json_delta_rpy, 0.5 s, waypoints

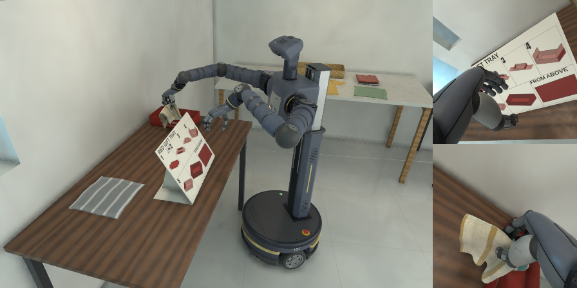R 660 -339 974, 0 0 -100, 83 -55 0, 13, tips 17 34 124, 21 62 125, 4 63 125, -13 59 122, -28 60 109. L 480 156 1054, 10 -2 -99, -97 23 -10, 52, tips 15 -13 124, 21 -80 125, 4 -80 126, -13 -81 122, -27 -83 110. Base. Camera 753 1405 1703, -19 -85 -50, -97 22 -1

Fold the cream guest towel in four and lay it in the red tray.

{"right": {"position": {"x": 0.1, "y": 0.1, "z": -0.4}, "grip": 0.00, "thumb": {"thumb_x": -0.1, "thumb_y": 9.1, "thumb_z": -2.9}, "index": {"index_x": -0.3, "index_y": -4.9, "index_z": -1.5}, "middle": {"middle_x": 0.2, "middle_y": -3.5, "middle_z": -1.1}, "ring": {"ring_x": 0.1, "ring_y": -1.1, "ring_z": -0.3}}, "left": {"position": {"x": -0.1, "y": -0.1, "z": 0.0}, "rotation": {"roll": 0.0, "pitch": -0.1, "yaw": 0.1}, "thumb": {"thumb_x": 0.1, "thumb_y": 0.3, "thumb_z": 0.0}, "index": {"index_x": 0.0, "index_y": 0.3, "index_z": 0.0}, "middle": {"middle_x": 0.0, "middle_y": 0.1, "middle_z": 0.0}, "ring": {"ring_x": 0.0, "ring_y": -0.2, "ring_z": 0.0}, "little": {"little_x": 0.1, "little_y": 0.0, "little_z": 0.0}}}
